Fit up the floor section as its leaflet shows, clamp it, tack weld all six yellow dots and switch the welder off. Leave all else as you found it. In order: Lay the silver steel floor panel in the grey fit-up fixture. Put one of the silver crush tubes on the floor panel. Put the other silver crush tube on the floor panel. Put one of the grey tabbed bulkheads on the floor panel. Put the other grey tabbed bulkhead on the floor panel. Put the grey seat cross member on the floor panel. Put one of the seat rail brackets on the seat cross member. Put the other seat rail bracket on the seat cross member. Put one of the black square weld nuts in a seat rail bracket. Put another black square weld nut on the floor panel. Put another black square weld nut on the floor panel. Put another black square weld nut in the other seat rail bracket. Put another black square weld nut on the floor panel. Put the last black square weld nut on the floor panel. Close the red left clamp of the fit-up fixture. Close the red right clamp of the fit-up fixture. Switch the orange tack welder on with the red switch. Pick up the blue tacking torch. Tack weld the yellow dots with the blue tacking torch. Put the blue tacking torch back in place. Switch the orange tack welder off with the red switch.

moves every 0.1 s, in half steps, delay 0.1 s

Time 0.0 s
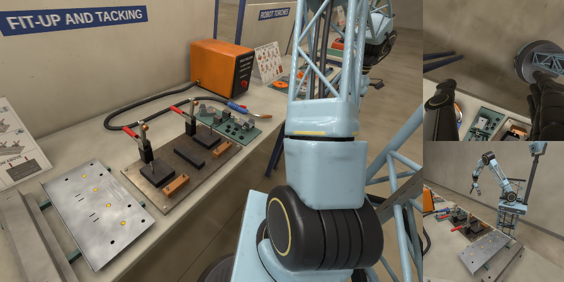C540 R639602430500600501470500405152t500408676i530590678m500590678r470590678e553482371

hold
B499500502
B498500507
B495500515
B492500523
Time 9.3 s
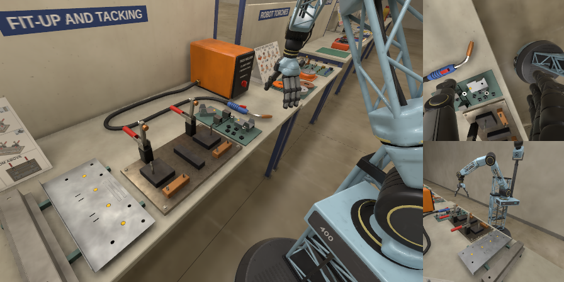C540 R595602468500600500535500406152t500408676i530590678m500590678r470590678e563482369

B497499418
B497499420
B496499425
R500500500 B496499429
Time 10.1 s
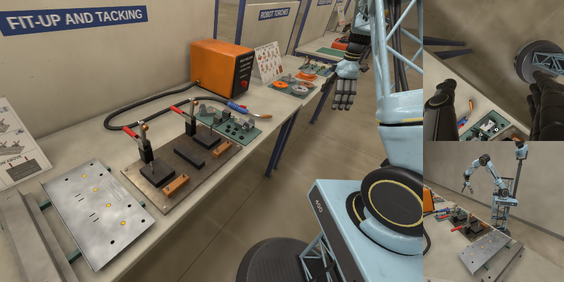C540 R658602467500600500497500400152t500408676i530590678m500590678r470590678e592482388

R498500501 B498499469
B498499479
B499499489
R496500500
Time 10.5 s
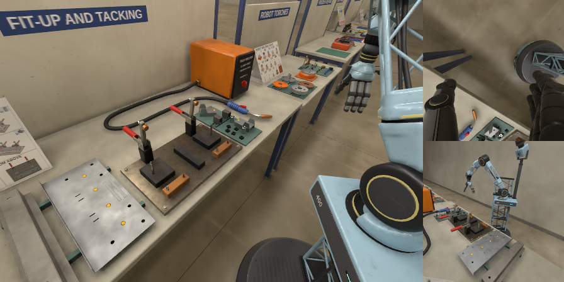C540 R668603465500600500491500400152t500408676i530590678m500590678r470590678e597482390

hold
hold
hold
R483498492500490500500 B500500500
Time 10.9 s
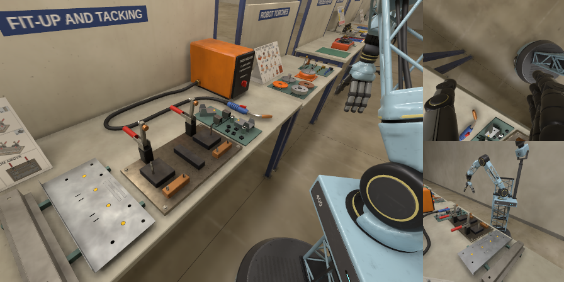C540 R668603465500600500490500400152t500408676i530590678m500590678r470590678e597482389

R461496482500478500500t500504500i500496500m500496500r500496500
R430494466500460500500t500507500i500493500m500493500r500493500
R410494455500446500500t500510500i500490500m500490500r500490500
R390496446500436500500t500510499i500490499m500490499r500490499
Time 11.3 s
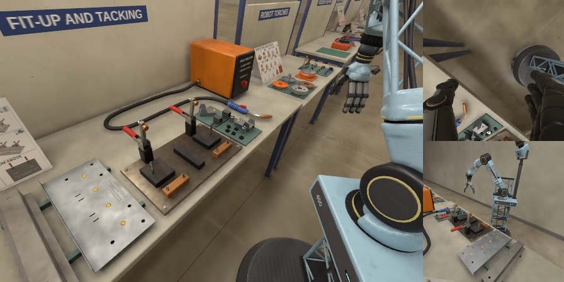C540 R656602459500600501516501401144t500415677i530582679m500582679r470582679e594476380

R380496442500430500500t500509499i500490499m500490499r500490499
R375498440498428501500t500507500i500490500m500490500r500490500
R374498438498428501500t500506500i500490500m500490500r500490500
R375500440498428501500t500507500i500490500m500490500r500490500
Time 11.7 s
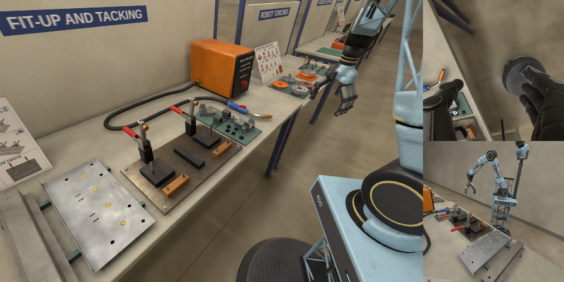C540 R632601447500600501561501421121t500425676i530569678m500569678r470569678e591466361

R375500440498428501500t500507500i500489500m500489500r500489500
R376500439498428501500t500508499i500489500m500489500r500489500
R376500439498428501500t500508499i500489500m500489500r500489500
R376498439498428501500t500509500i500489500m500489500r500489500
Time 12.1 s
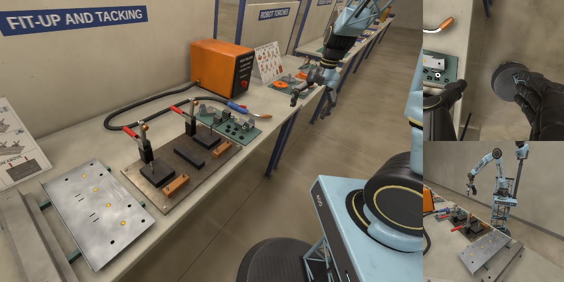C540 R606601434500600501592500461099t500434676i530556678m500556678r470556678e593460345

R377500441498428501500t500509500i500489500m500489500r500489500
R375500442499428503500t500510500i500488500m500488500r500488500
R376500439499428503500t500511500i500488500m500488500r500488500
R376500439498428501500t500510500i500488500m500488500r500488500
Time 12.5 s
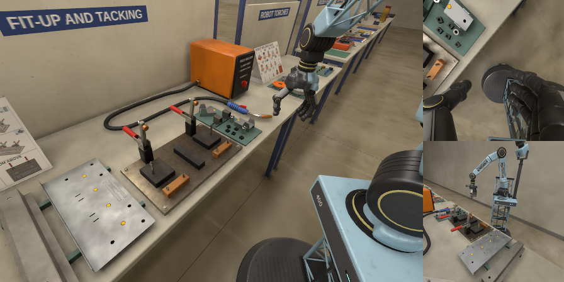C540 R581601422500600501599500512074t500444676i530542678m500542678r470542678e595458335

R377500441498426501500t500510500i500489500m500489500r500489500
R375500442499428503500t500511500i500495500m500495500r500495500
R375500440499428503500t500511500i500495500m500495500r500495500
R375500440499428503500t500512500i500496500m500496500r500496500
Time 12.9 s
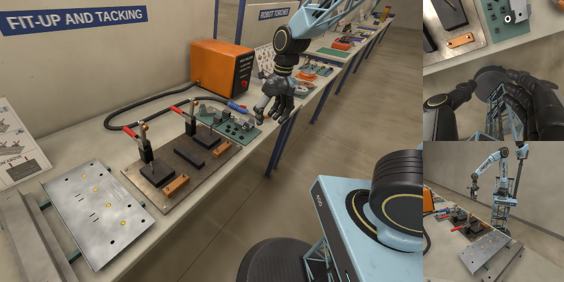C540 R556601410500600501581499559053t500456676i530532678m500532678r470532678e593457330

R375500442498428501500t500512500
R377500441498428501500t500503500
R376500439498428501500t500510498i500494499m500494499r500494499
R375500440499428503500t500503500i500499500m500499500r500499500
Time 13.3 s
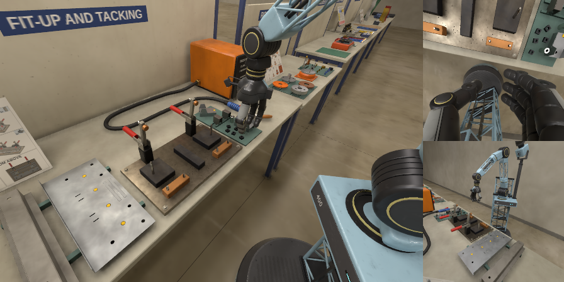C540 R531601397501600501541499591039t500465676i530528678m500528678r470528678e587458329

R375500442497428503500t500503500i500499500m500499500r500499500e461510511
R375500442497428503500t500501501i500502501m500502501r500502501
R376500444498428501500t500501500
R374500443498426501500
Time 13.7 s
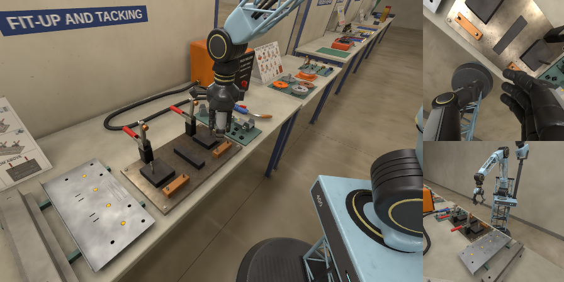C540 R506601385501600500491500600036t500469676i530528678m500528678r470528678e578460331

R375500440498426501500i500501500m500501500r500501500
R375502442499428503500
R375502442499428503500
R375502442499428503500
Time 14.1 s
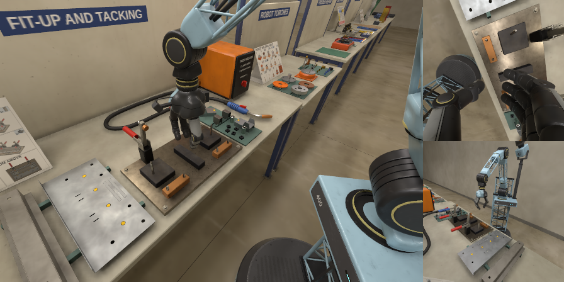C540 R480601373501600500443500582036t500469676i530529678m500529678r470529678e565465333

R375500442499428503500
R375500442498428501500
R375500440498428501500
R375502440499428503500
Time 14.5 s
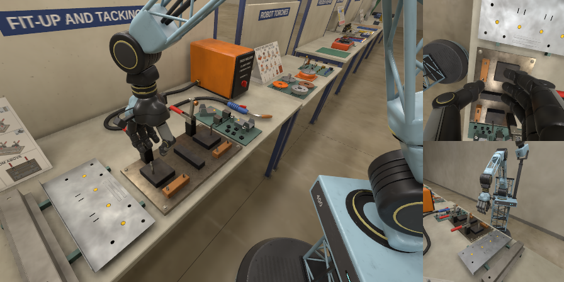C540 R455601361501600500410501543036t500469676i530529678m500529678r470529678e550472336

R376502439499428503500
R376502439501428502500e423556519
R375504440501428502500e420564516
R375508442499428503500
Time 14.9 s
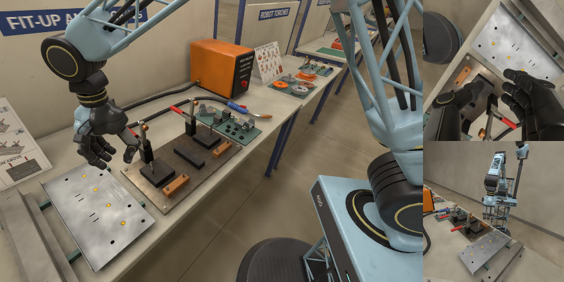C540 R430601348501600500400501493036t500469676i530529678m500529678r470529678e534484339

R380518442499428503500
R386544446499434503500
R397572452499440503500
R416598459501452502500
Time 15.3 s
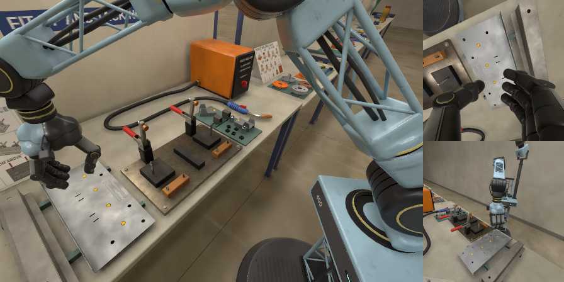C540 R407609337501600500414500448036t500469676i530529678m500529678r470529678e516502340

R433612467501460502500
R446612472501468502500
R453604479499472503500
R467580484499480503500
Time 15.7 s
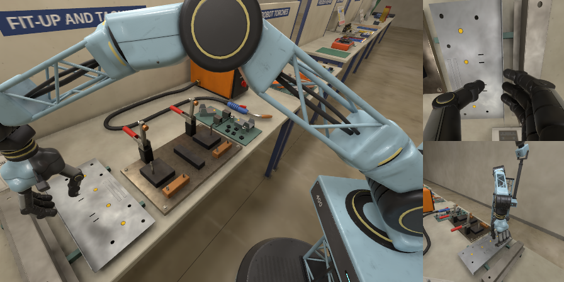C540 R395631331501600500430501429036t500469676i530529678m500529678r470529678e502521338

R478554490499488503500
R489524496501494502500
R497508499
R501500502501500502500
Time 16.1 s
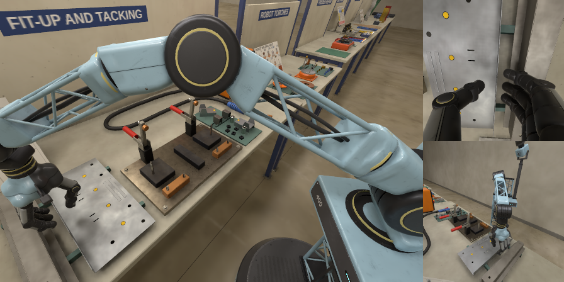C540 R392638330501600500435500424036t500469676i530529678m500529678r470529678e499528337

R501500502
hold
hold
R504512498t500503500i500496500m500496500r500496500
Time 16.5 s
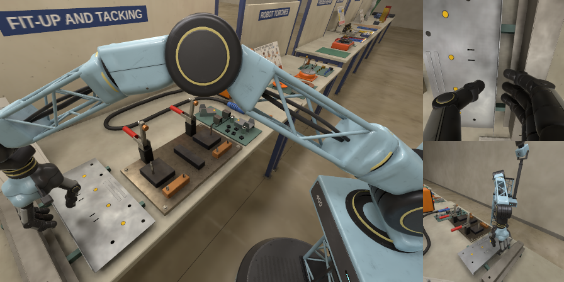C540 R392638330500600500434500425036t500469676i530529678m500529678r470529678e499527338

R504524498t500505500i500494500m500494500r500494500
R504534498
R504534498t500505500i500494500m500494500r500494500
R505526502505500496500t500505500i500494500m500494500r500494500
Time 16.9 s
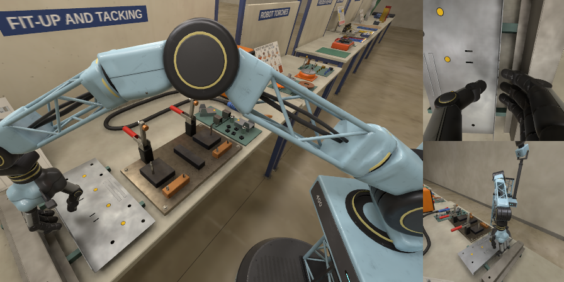C540 R392644330500600500434500425025t500474676i530523678m500523678r470523678e498529338

R504520505509500491500t500505500i500494500m500494500r500494500
R505516506518500486500t500505500i500499499m500499499r500499499
R509514511524500480500t500505500i500500499
R510508513527500477500t500505500
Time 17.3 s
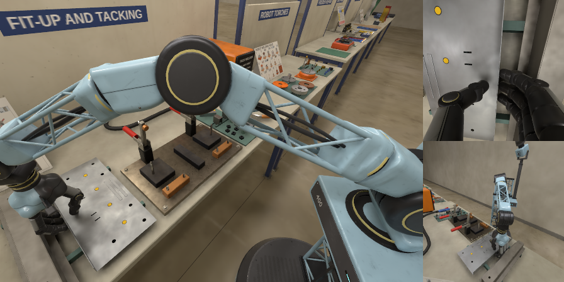C540 R394647331509599510435514425017t500480676i530520678m500520678r470520678e494535331

R509508511529500476500t500505500
R509508511529500476500t500505500m500499500r500499500
R508506507527500477500t500505500m500500501r500500501
R504504505518500486500t500505500m500500501r500500501
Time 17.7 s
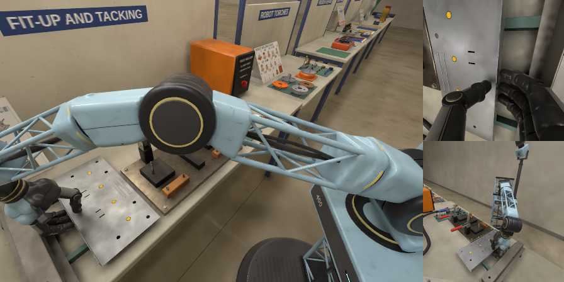C540 R395648333524593527439536430013t500485676i530521678m500521678r470521678e489549321

R503502503t500505500m500499500r500499500
Rt500505500m500499499r500499499
Rt500504498i500497499m500495498r500495498
Rt500511494i500492498m500490497r500490497
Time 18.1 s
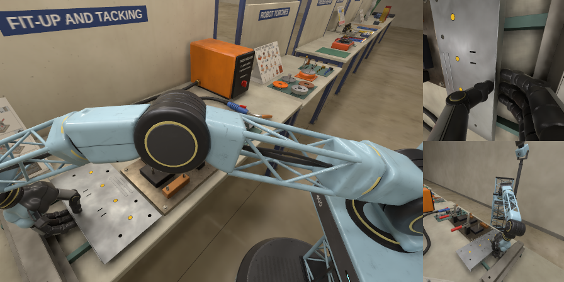C540 R396649334526591530440540431008t500491675i530521678m500521678r470522678e488551319

Rt500518489i500488495m500486495r500486495
Rt500518489i500488495m500487495r500487495
R501494502i500488496m500487495r500487495
R501488502i500489497m500487496r500487496
R502478504496500502500
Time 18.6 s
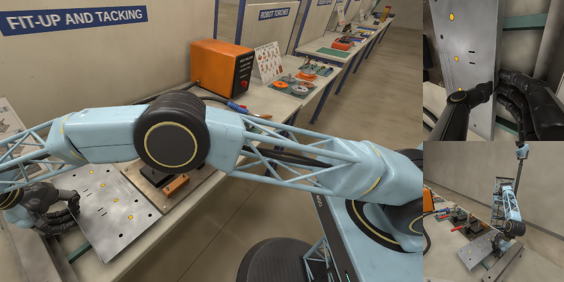C540 R396649334526592530440540431000t500494673i530517677m500517677r470517677e488551319

R503464503495500504500m500488496r500488496
R505452506495500504500t500518490
R508444507494500505500
R509444511494500505500
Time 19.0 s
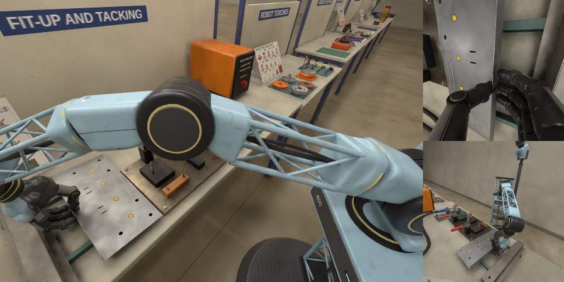C540 R397642334524593527439536430001t500493674i530517677m500517677r470517677e491542322

R513442514494500507500
R512446512494500505500
R513446514495500504500
R513448514496500502500i500491497m500489496r500490496
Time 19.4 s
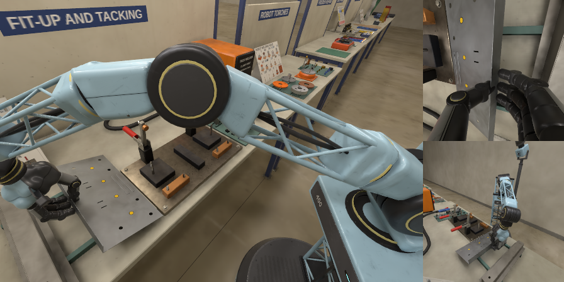C540 R399633337518596521437528427003t500491675i530517677m500517677r470517677e496529328

R509450511498500501500e516470517
R508448507
R504448505502500499500t500523486r500490497
R503450501
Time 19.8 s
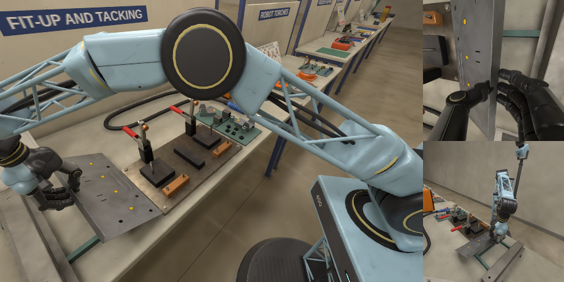C540 R400624339516597518437524426005t500490676i530517677m500517677r470517677e500522331

R502454499505500496500
R502468499
R502482499
hold
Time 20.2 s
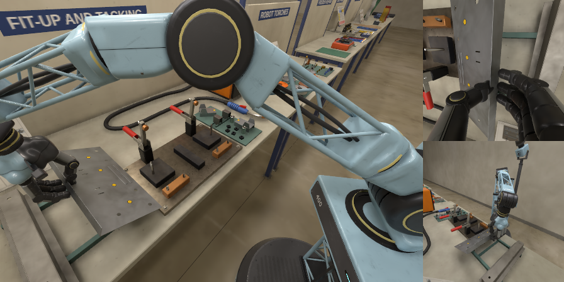C540 R401617339516597518437524426004t500490675i530517677m500517677r470517677e501520331

hold
R502492499505500496500
hold
R501492497506500495500
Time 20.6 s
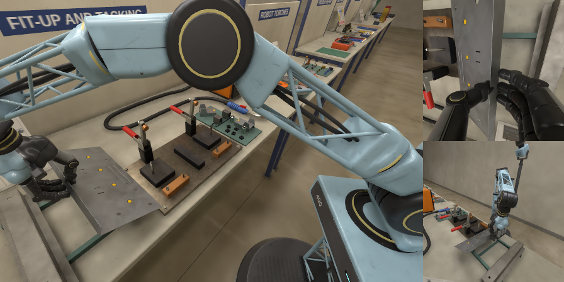C540 R401617339516597518437525426004t500490675i530517677m500517677r470517677e501520331

hold
hold
R501492502
Rt500524485i500492497m500490496
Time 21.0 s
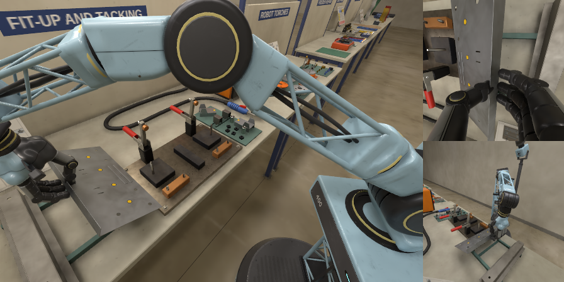C540 R400617339517597519437526427004t500490675i530517677m500517677r470517677e501521330

R502486499
R507472497
R515454489505502496500
R528440479505504496500
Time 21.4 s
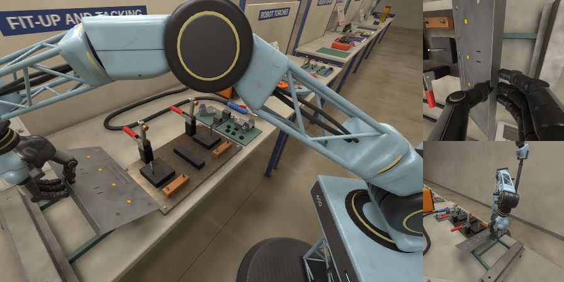C540 R401615339517597519437526427005t500490675i530518677m500518677r470518677e502518330

R544436465505508496500
R562442453505512496500
R572450446505516496500
R577456442505518496500
